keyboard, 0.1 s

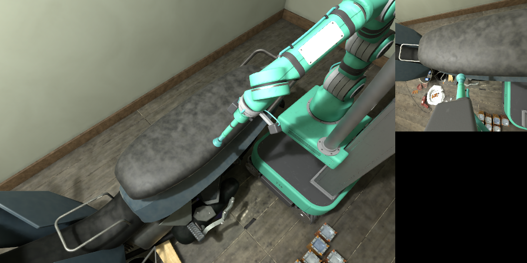R 27 700 403, -40 92 1, 57 24 79, 40. Camera 1538, -5 84 54, 100 6 0

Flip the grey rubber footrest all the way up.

> d2 f17 s17 q1
